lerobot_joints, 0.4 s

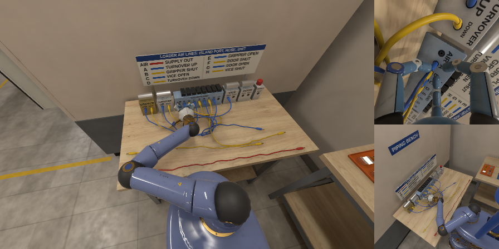R joints -67 98 -76 127 -4 -61 97, 643 26 72, 94 0 -33, 33 -6 94, 25, tips 0 -20 133, 18 10 132, -18 10 132. Torso joints 543. Base. Head -12 52. Camera 14 136 710, 60 -13 -79, -21 -98 0
{"j1.pos": -67.0, "j2.pos": 97.8, "j3.pos": -76.1, "j4.pos": 126.9, "j5.pos": -3.9, "j6.pos": -61.0, "j7.pos": 96.9, "grip.pos": 17, "thumb_x.pos": 0.0, "thumb_y.pos": -19.9, "thumb_z.pos": 132.7, "index_x.pos": 17.8, "index_y.pos": 10.3, "index_z.pos": 132.4, "middle_x.pos": -17.7, "middle_y.pos": 10.4, "middle_z.pos": 132.2, "t1.pos": 543.0, "forward.pos": 0.0, "left.pos": 0.0, "turn_left.pos": 0.0, "pan.pos": -12.0, "tilt.pos": 52.0}

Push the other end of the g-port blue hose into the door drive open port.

{"j1.pos": -66.0, "j2.pos": 92.0, "j3.pos": -83.5, "j4.pos": 140.7, "j5.pos": -12.9, "j6.pos": -74.6, "j7.pos": 96.1, "grip.pos": 18, "thumb_x.pos": 0.0, "thumb_y.pos": -19.8, "thumb_z.pos": 132.6, "index_x.pos": 17.7, "index_y.pos": 10.4, "index_z.pos": 132.3, "middle_x.pos": -17.9, "middle_y.pos": 10.7, "middle_z.pos": 132.4, "t1.pos": 541.7, "forward.pos": 0.0, "left.pos": 0.0, "turn_left.pos": 0.0, "pan.pos": -12.0, "tilt.pos": 51.9}
